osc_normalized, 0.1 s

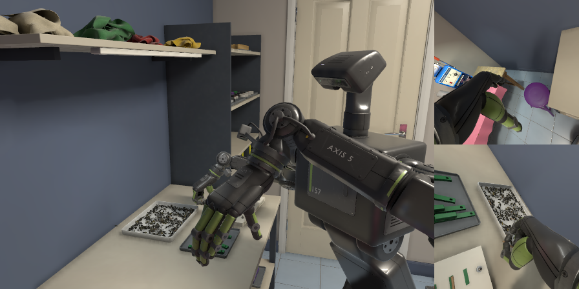R 168 -639 57, 1 0 -100, 98 -21 1, 0, tips 18 39 107, 19 53 108, 7 45 65, -10 41 59, -21 41 53. L 488 133 362, 0 0 -100, -100 0 0, 96, tips 15 12 123, 21 -106 124, 4 -106 125, -13 -107 122, -28 -104 102. Base. Camera 748 575 662, -46 -85 -24, -88 48 -1

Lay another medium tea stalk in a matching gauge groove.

[-0.107, -0.004, 0.001, -0.001, -0.002, -0.111, 1.00, 0.000, 0.000, 0.000, 0.000, 0.000, 0.000, 0.000, 0.000, 0.000, 0.000, 0.000, 0.000, 0.000, 0.000, 0.000, 0.000, 0.000, 0.000, 0.000, 0.000, 0.000, -1.00, 0.000, 0.000, 0.000, 0.000, 0.000, 0.000, 0.000, 0.000, 0.000, 0.000, 0.000, 0.000, 0.000, 0.000, 0.000, 0.000, 0.000, 0.000]
